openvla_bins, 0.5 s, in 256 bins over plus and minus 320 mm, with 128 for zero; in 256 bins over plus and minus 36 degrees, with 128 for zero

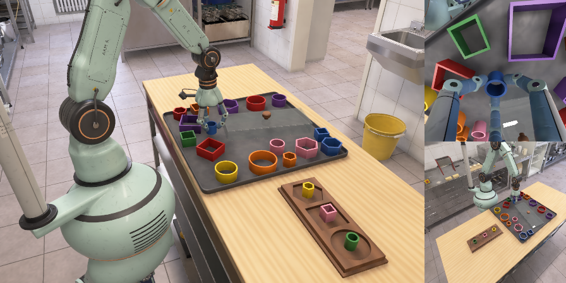R -6 -59 1236, 6 84 54, 60 -46 65, 34, tips 0 -24 146, 22 12 145, -23 13 146. Base. Camera 705, -1 -83 -56

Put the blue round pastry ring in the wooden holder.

150 135 94 128 128 128 34 128 130 127 127 127 127 129 127 127 128 128 128
